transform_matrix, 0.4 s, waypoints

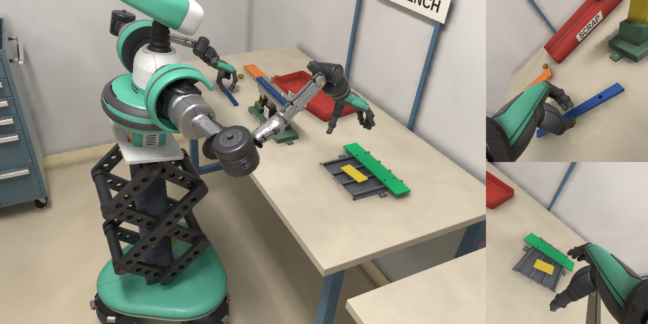R 495 -401 1070, 1 0 -100, 100 0 1, 96, tips 15 -12 123, 21 106 124, 4 106 125, -13 107 122, -28 104 102. L 407 316 876, 1 1 -100, -100 1 -1, 19, tips 14 -28 125, 23 -63 126, 7 -63 126, -10 -43 56, -22 -42 51. Base. Camera -257 -1314 1750, 34 74 -58, 92 -40 2
right matrix: -0.001 1.000 0.008 0.495 1.000 0.001 0.000 -0.401 0.000 0.008 -1.000 1.070; gripper: 0.096; thumb: 0.015 -0.012 0.123; index: 0.021 0.106 0.124; middle: 0.004 0.106 0.125; ring: -0.013 0.107 0.122; little: -0.028 0.104 0.102
left matrix: -0.006 -1.000 0.010 0.407 -1.000 0.006 0.006 0.316 -0.006 -0.010 -1.000 0.876; gripper: 0.019; thumb: 0.014 -0.028 0.125; index: 0.023 -0.063 0.126; middle: 0.007 -0.063 0.126; ring: -0.010 -0.043 0.056; little: -0.022 -0.042 0.051
base: 0.000 0.000 0.000

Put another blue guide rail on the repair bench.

right matrix: -0.001 1.000 0.008 0.494 1.000 0.001 0.000 -0.401 0.000 0.008 -1.000 1.070
left matrix: -0.005 -1.000 0.009 0.410 -1.000 0.005 0.006 0.290 -0.006 -0.009 -1.000 0.946; gripper: 0.028; thumb: 0.015 -0.025 0.124; index: 0.023 -0.069 0.126; middle: 0.007 -0.068 0.126; ring: -0.010 -0.042 0.063; little: -0.022 -0.040 0.056
